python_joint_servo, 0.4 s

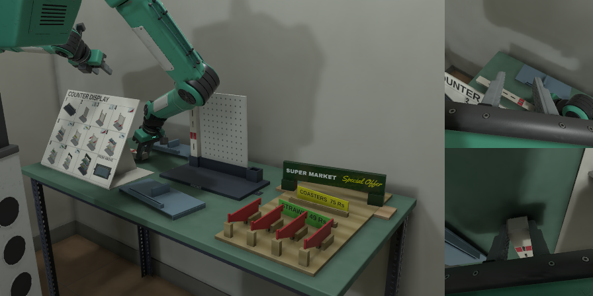R joints 32 24 -67 74 53 -44 -26, 560 -58 12, 20 44 -88, -92 39 -1, 29. L joints 62 24 -101 127 -2 -103 -81, 495 38 335, 86 1 -51, 0 -100 -1, 42. Torso joints 832. Base. Camera -771 -791 478, 91 28 -29, 29 -96 -2
right.servo_j([0.556, 0.422, -1.174, 1.299, 0.930, -0.771, -0.462])
right.gripper.move(0.029)
left.servo_j([1.082, 0.423, -1.767, 2.220, -0.043, -1.804, -1.408])
left.gripper.move(0.042)
torso.move(0.832)
base.move(0.000, 0.000, 0.000)

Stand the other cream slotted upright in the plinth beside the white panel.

right.servo_j([0.595, 0.598, -1.217, 1.616, 0.705, -1.009, -0.293])
right.gripper.move(0.000)
left.servo_j([1.081, 0.424, -1.768, 2.221, -0.044, -1.805, -1.407])
